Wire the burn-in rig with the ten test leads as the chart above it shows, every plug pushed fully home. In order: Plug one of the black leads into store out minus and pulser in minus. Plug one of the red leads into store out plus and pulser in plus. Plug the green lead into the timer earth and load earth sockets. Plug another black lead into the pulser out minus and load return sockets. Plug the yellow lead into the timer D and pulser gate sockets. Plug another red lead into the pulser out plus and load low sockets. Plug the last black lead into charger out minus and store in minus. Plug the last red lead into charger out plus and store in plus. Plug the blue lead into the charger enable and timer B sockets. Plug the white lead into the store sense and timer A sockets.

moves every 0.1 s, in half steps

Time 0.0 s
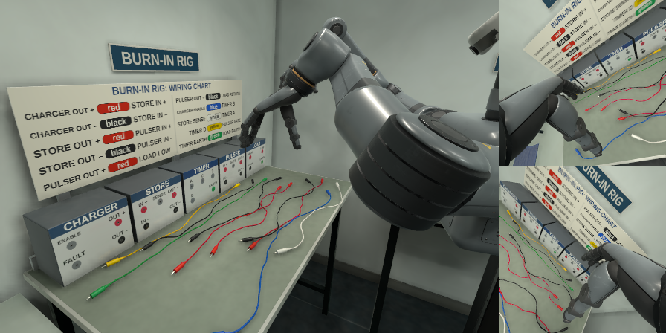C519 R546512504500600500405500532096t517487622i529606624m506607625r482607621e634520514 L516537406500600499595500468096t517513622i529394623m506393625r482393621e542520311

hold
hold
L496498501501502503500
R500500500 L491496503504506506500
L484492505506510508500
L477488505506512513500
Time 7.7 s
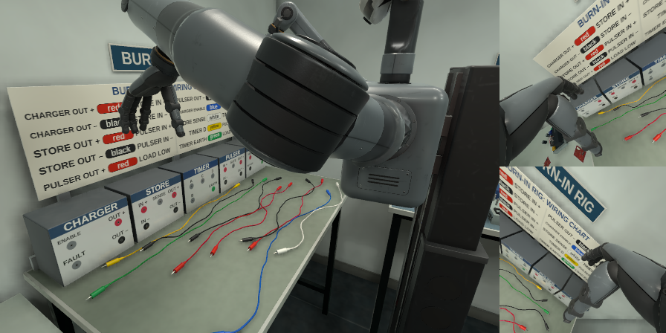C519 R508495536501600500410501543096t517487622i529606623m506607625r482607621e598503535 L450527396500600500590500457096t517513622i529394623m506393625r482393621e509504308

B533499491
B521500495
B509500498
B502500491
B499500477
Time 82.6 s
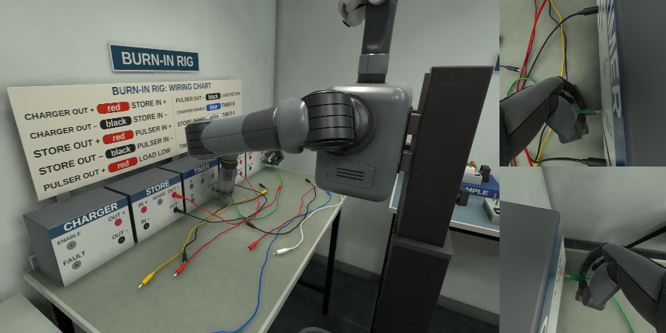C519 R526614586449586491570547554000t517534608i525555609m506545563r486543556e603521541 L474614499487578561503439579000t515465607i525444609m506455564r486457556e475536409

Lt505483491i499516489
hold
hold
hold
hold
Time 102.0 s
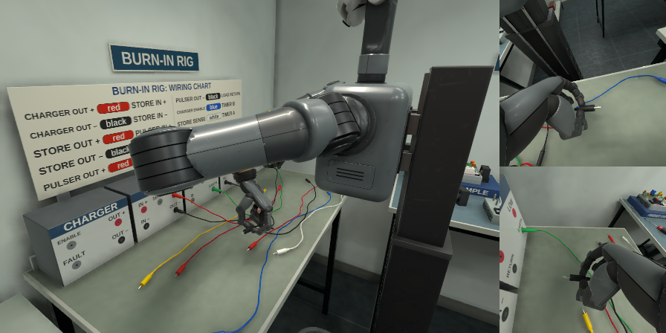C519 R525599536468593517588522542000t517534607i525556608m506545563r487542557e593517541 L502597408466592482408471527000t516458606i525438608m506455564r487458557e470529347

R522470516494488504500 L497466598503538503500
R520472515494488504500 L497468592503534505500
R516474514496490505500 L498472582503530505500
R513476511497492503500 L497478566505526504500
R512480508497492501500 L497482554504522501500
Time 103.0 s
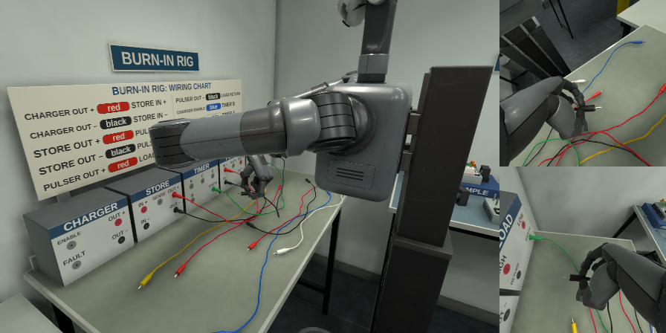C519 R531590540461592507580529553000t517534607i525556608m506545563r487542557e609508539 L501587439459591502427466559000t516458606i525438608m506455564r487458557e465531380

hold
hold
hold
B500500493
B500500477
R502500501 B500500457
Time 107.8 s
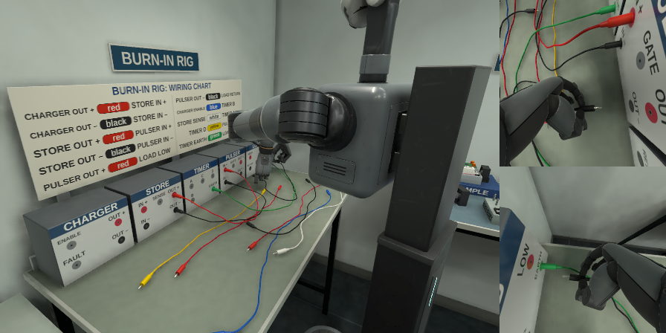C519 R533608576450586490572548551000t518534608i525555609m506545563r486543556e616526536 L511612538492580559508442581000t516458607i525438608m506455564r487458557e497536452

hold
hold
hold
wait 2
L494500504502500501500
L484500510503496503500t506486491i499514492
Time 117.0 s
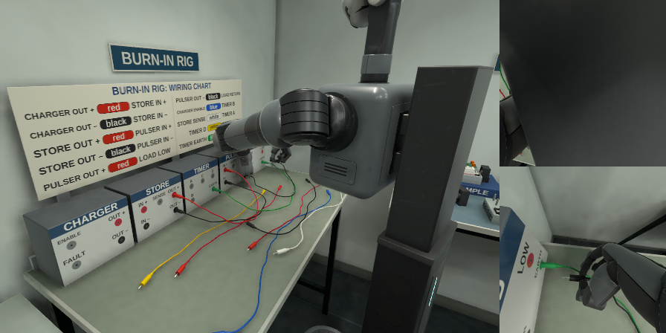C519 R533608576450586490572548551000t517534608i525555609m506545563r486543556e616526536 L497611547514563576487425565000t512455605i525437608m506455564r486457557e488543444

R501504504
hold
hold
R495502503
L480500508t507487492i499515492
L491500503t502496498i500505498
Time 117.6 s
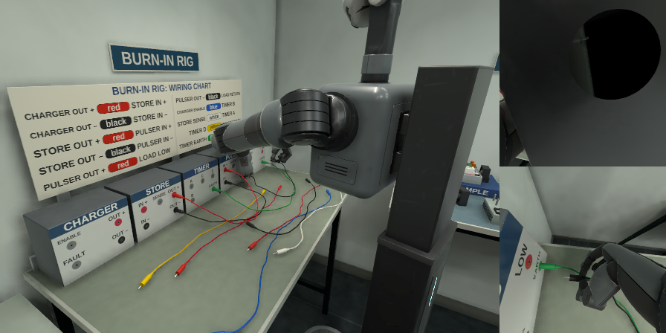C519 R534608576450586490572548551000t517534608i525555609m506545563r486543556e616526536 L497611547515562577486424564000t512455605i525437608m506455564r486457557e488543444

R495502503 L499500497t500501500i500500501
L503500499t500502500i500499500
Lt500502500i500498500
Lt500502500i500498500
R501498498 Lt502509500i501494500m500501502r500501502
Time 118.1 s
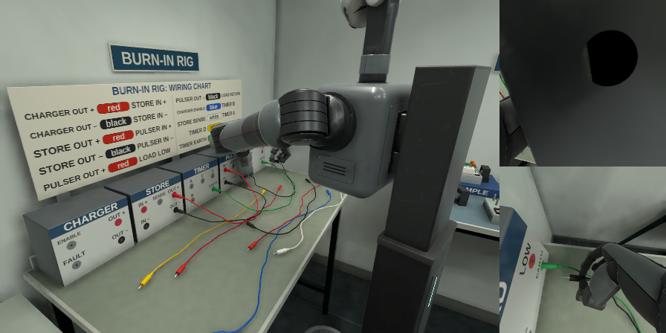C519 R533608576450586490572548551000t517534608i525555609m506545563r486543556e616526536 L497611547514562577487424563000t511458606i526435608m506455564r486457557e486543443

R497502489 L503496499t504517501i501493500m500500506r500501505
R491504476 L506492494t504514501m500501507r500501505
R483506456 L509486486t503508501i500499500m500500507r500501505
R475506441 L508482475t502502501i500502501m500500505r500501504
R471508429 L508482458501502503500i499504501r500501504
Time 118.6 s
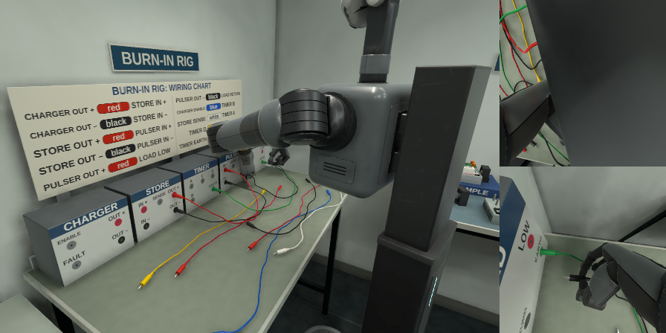C519 R530609568450586490572548551000t517534608i525555609m506545563r486543556e615526536 L499609544514562577487424563014t516474607i526429608m506456573r487459564e482542440

R468510426 L503484440501504504500i500504500m500500502r500501503e449500443
R468510439 L499486422501506504500i500503500
R468510456 L495488414500506506500
R476510477 L493492420500504506500
R483510494 L495492433501504504500
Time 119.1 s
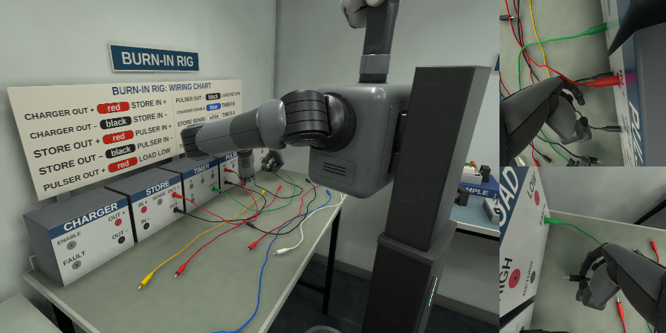C519 R521612554450586490572548551000t517534608i525556609m506545563r486543556e609528536 L498605524514561578493422563012t517473608i526433609m506456575r487460567e468540422

R491508503 L499496453499504504500
R494504504 L499498470499502502500
R497502501
L499500496
hold
hold
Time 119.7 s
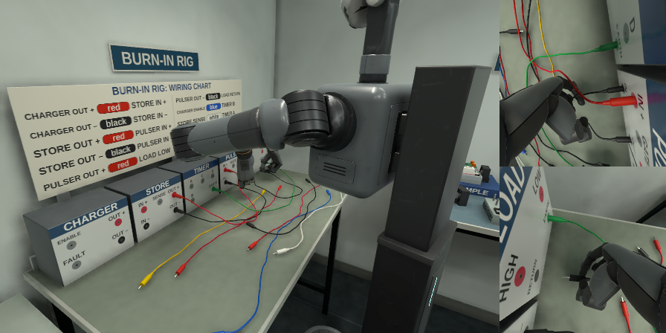C519 R520613554450586490572548551000t517534608i525556609m506545563r486543556e607529536 L498604516514562577496422563012t517473608i526434609m506456575r487460567e464539416

hold
R500500500
hold
R494502504
R484504510502498501500
R472504514503498503500
R464506520505498504500
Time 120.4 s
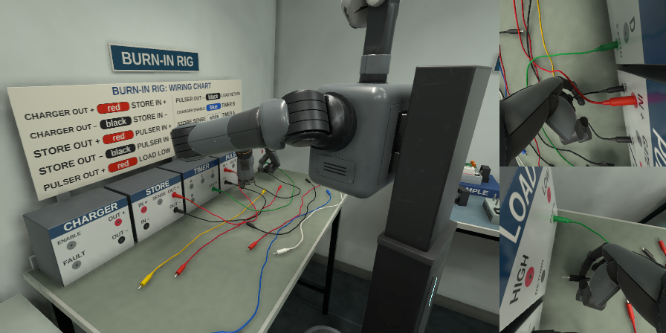C519 R516614556449585490571548552000t517534608i525556609m506545563r486543556e604531536 L498604516514562577496422563012t517473608i526434609m506456575r487460567e464539416

R466504520
R473502516
R484498511t503507497i499492495
R491498508
R495498503
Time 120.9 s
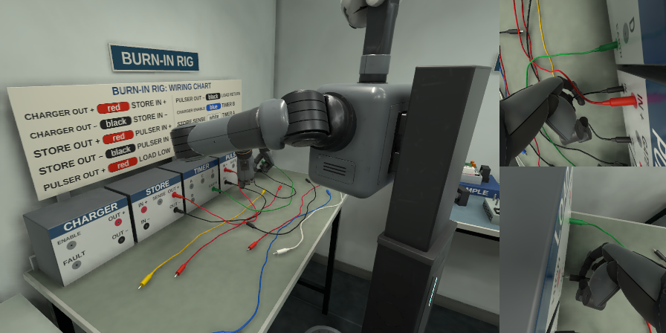C519 R510615560448585491570548553000t517534608i525555609m506545563r486543556e598532535 L498604516514562577496422563012t517473608i526434609m506456575r487460567e464539416

Ri499492494
Rt503509496i499490493
R496500501t504511495i499489492
Rt504513494i499487491
Rt504514493i499486490
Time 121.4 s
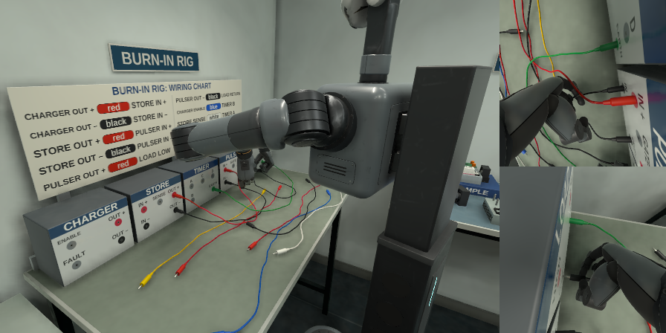C519 R510615560448585491570548553000t517534607i525556609m506545563r486543556e598532535 L498604516514562577496422563012t517473608i526434609m506456575r487460567e465539416

Rt505516492i499484488 L498500499
hold
hold
hold
hold
R503500499
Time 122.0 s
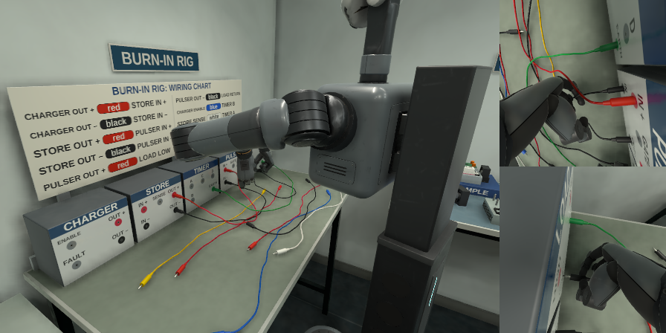C519 R510615560448585492570548553000t517535607i525556609m506545563r486543556e598532535 L498604516514562577496422563012t517473608i526434609m506456575r487460567e464539416

R508498494
R505498497
R499498502502498501500t503512495i499488491 L502498501
R495498503t502507497i499491494m500500499
R492498504500500500500t502506498i499492495
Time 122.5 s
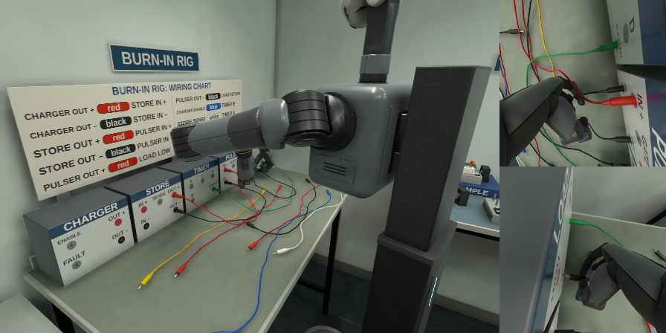C519 R510614560448585492569548554000t517534607i525556609m506545563r486543556e599532535 L498604516514562577496422563012t517473608i526434609m506456575r487460567e464539416

hold
Rt503507497i499491494m500500501
Ri500492495
hold
hold
R499498504496498494500t503509496i499490493
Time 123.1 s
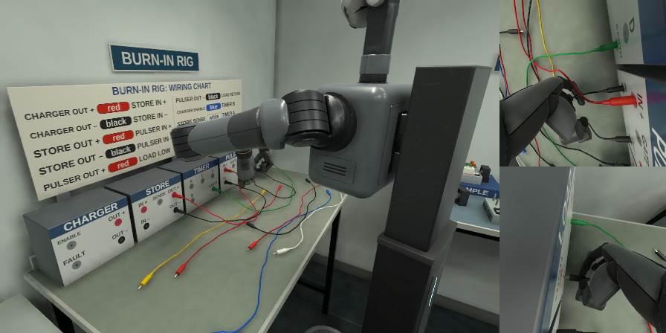C519 R510614560448585492569548554000t517534607i525555609m506545563r486543556e598532535 L498604516514562577496422563012t517473608i526434609m506456575r487460567e464539416

R496494507491498489500
R491494508490502491500t503511495i499489492
R487498508496506494500t504513494i499487490
R485498508504508493500
R484498505514508490500
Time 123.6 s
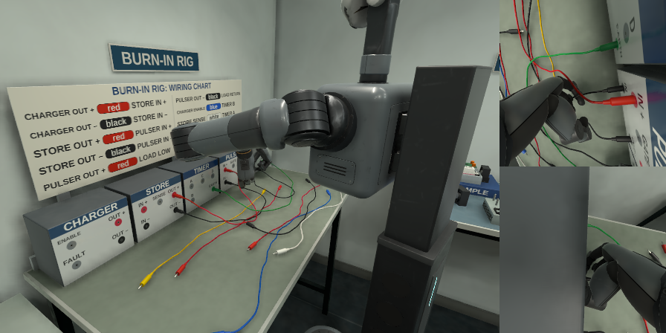C519 R508613562455589489575544550000t515534607i525555608m506545563r486543556e592532533 L498604516514562577496422563012t517473608i526434609m506456575r487460567e465539416

R484498503521508486500t506515493i499485489 L498502499
R484498503527506484500t506518491i499483487
R485498501529504482500t507519490i499481485
R485498499526502485500t508521488i499479483
R486500504504500499500
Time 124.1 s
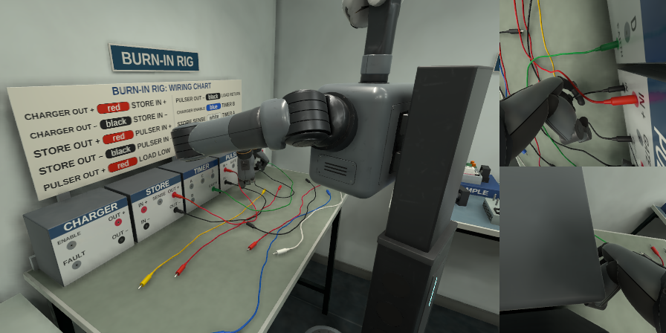C519 R507614563468594512582521554000t514536607i525556609m506545563r486543556e581531530 L498604516514562577496422563012t517473608i526434609m506456575r487460567e464539416

R487504506481498513500
R491502510471498518500t509519489i499478482 L497500501
R490500511468500519500
R488498511470500520500
R487496508475500517500
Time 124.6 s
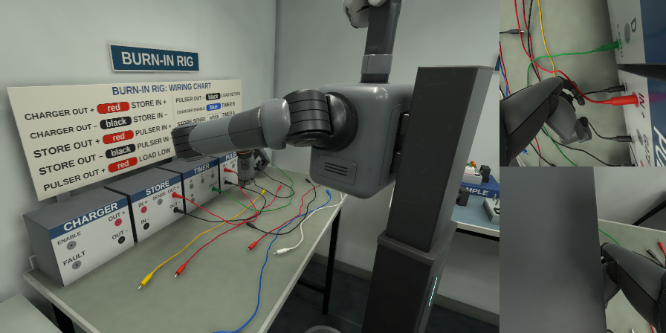C519 R507614563455589490577544546000t513536607i525556609m506545563r486543556e588533532 L498604516514562578496422563012t517473608i526434609m506456575r487460567e464539416

R484496505497500503500t508520488i499480485
R482496504520500490500
R482498504528500486500
R481498506526498485500
R483498507518498491500
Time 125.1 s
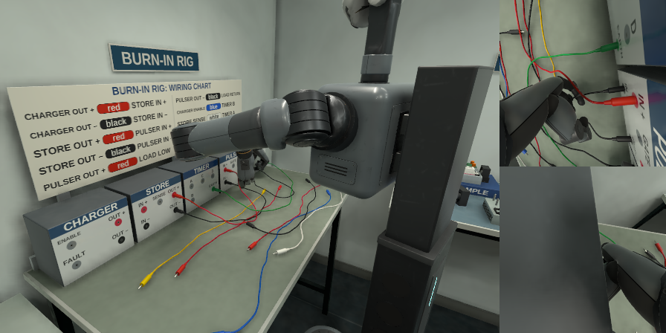C519 R506614563462593501580532551000t512538606i525556609m506545563r486543556e584532531 L498604516514561578496422562012t517473608i526434609m506456575r487460567e464539416

hold
L497504503
hold
Rt507514492i499484488
R492500504t502505498i499494497
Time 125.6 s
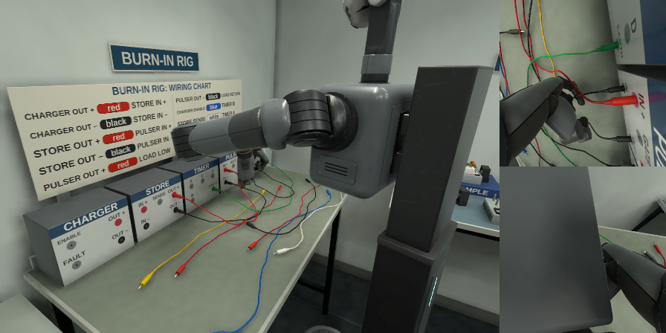C519 R506614563463593504580530552000t512538606i525556609m506545563r486543556e583531531 L498604516514562578496422563012t517473608i526434609m506456575r487460567e464539416

R499500502t500499500i500501500
R500500500t500498500
R500502500t500498500i500502500 L499500502
Rt500497500i500502500 L502500501
R503500499t501494501i500506500m500500502r500499502
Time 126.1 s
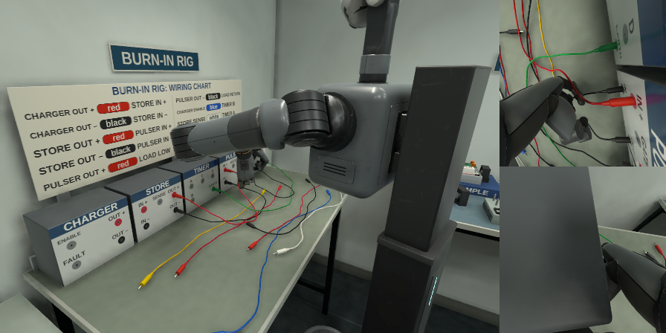C519 R506614563463593504580530552000t511535606i525559609m506545563r486543556e584531531 L498604516514562577496422563012t517473608i526434609m506456575r487460567e464539416

R505496497t503490501i501510499m500499505r500499505
R510490495t505492502i501507500m500498507r500499505
R521484486i500503500m500499507r500499505
R535480478503496499500m500500506r500499505
R547478473503494499500t501500500r500499505
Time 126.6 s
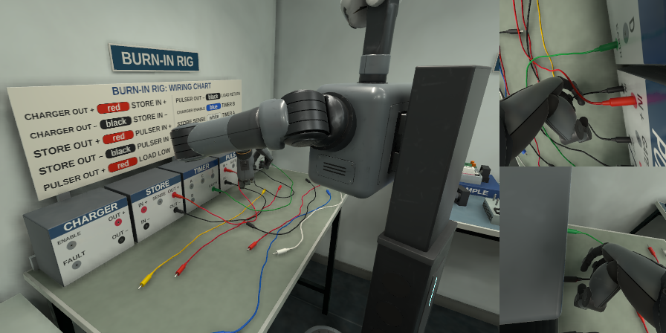C519 R512610559463593504579529554013t516526608i526567609m506543573r487541564e590528534 L498604516514562577496422563012t517473608i526434609m506456575r487460567e465539416

R549478472502494501500t501500500
R542484476502494501500m500500501
R529490482501494498500
R514496490
L498500499
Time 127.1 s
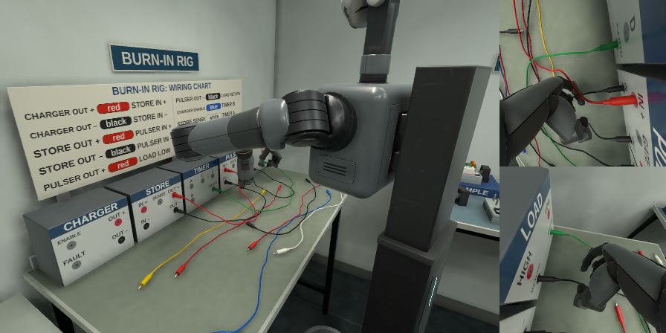C519 R520607554463593503577528558013t517526608i526567609m506543575r487541566e600524536 L498604516514562577496422563012t517473608i526433609m506456575r487460567e465539416

hold
hold
R501500498
hold
R501498498 L501498498
R501496498500502500500 L501494496497496501500
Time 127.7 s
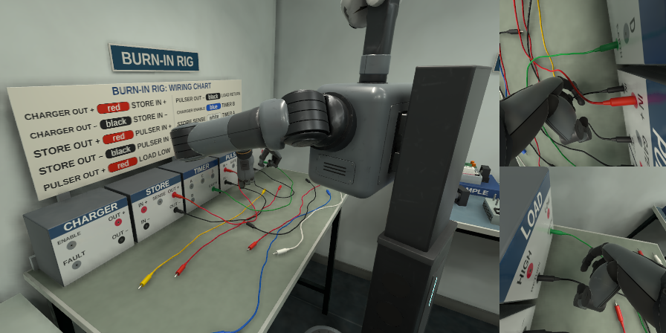C519 R520606554463593503577528557013t517526608i526567609m506543575r487541566e600524536 L498604516514562577496422563012t517473608i526434609m506456575r487460567e464539416

R502492494502506501500 L503490492494490504500
R503488491502510501500 L506486489492484506500
R504484487503512499500 L507478485490480505500
R503480484501516498500 L509474480485474506500
R502478482501518498500 L508472477483470507500
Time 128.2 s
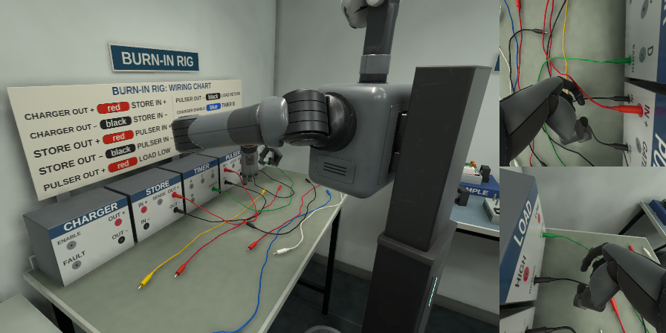C519 R521602551464593509583527548013t517526608i526567609m506543575r487541566e599523536 L499599512496570572487429569012t517473608i526434609m506456575r487460567e464534419

R502476480503518499500 L506470475484468505500
R505476478503518499500 L501472466482470504500
R504476480503518497500 L492478455482472503500
R502478480501518496500 L481484443484474503500
R501480477501520498500 L470488433487476502500
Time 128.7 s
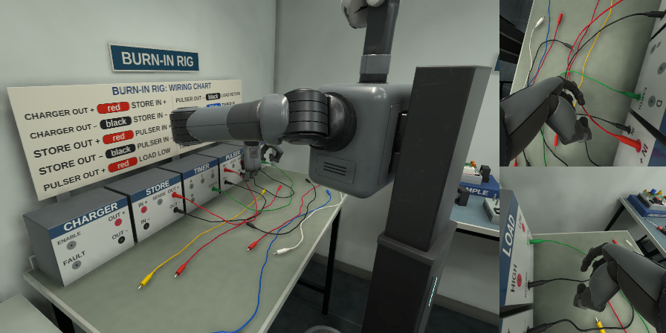C519 R522596546468593517591525533013t517526608i526567609m506543575r487541566e597521536 L495593499475579556471438573012t517473608i526434609m506456575r487460567e464529419

R499484477501520498500 L459494421489480501500
R494486473503518497500 L452498410489482501500
R493490470503518497500 L447500405489482501500
R491496470501518498500e475502494 L447500405489484501500
R492500472501518498500e473500493 L449500407489484501500
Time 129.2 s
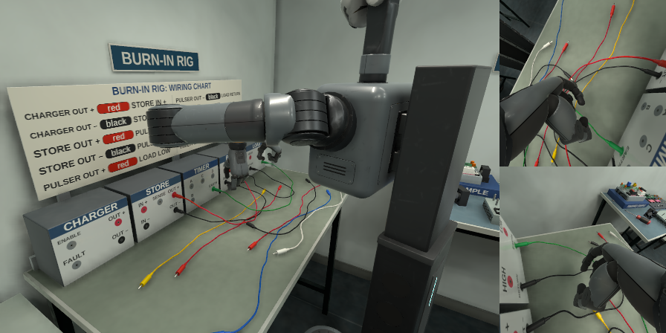C519 R521593539474594524596522517013t517526608i526567609m506543575r487541566e591521534 L481593473466583544458445573012t517473608i526434609m506456575r487460567e457525399

R493500470501520498500e472500491 L449500407489484501500
R491500470501520498500e469494492 L449502407488484498500
R489500469501518498500e468488489 L447502406488482498500
R489500469501518496500e468488489 L445502404490484499500
R489496469501518498500e468486489 L445498406490484499500
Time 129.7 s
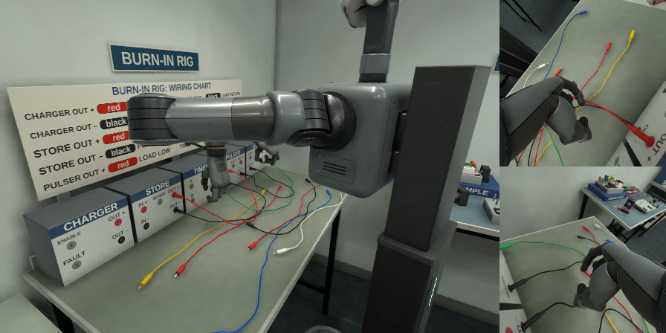C519 R519593531480594529598520501013t517526608i526567609m506543575r487541566e582519532 L468593450461587531448452570012t517473608i526434609m506456575r487460567e458518375

R492502468501520498500e470496488 L449502405488484498500
R489500469501520498500e470494488 L449498407490484499500
R490502472501518498500 L449500407491482497500
R492506472501518498500 L447500406491482497500
R492512472501518496500 L447502406491482497500
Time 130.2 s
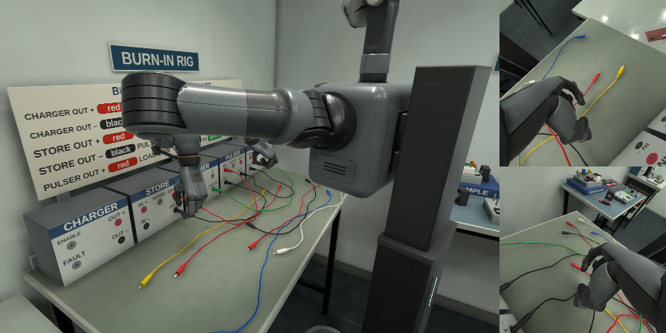C519 R516594523488594532597518483013t517526608i526567609m506543575r487541566e575519528 L453593423460590516436460565012t517473608i526434609m506456575r487460567e465509356

R494516475501518496500e475506485 L452504410489482496500
R496522475501518498500e479498487 L457510420487480496500
R497526478499518497500e481504487 L466518432487478496500
R497530478499520497500 L475526443487476494500
R496532480501520498500 L481532456485472493500
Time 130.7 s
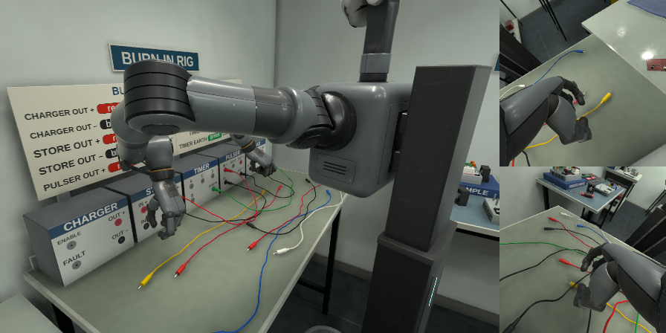C519 R515601516498594534592515464013t517526608i526567609m506543575r487541566e569522525 L442598400464593496420471553012t517473608i526434609m506456575r487460567e469506349

R498532480501518498500 L489538465484470491500
R498530480499516497500 L495540471485470489500
R499528483499516497500 L497538476487472489500
R499522485500514500500 L498532480490478491500
R500516487500510500500 L499524485494484494500
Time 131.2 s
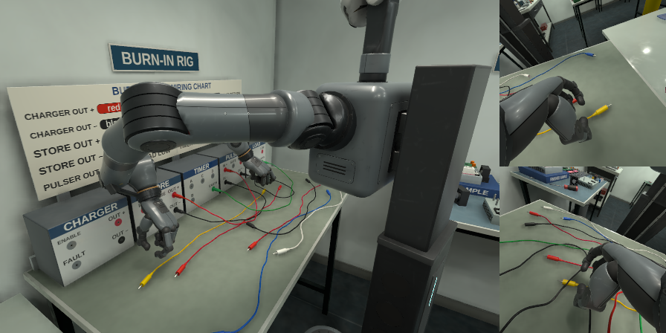C519 R515609511505594534586513451013t517526608i526567609m506543575r487541566e566528522 L440608392476594476407485534012t517473608i526434609m506456575r487460567e466514354

R501510492500506500500 L499516491495488496500
R501506496500504500500 L499508496497494497500
hold
R500500500 L501500498500500500500
hold
hold
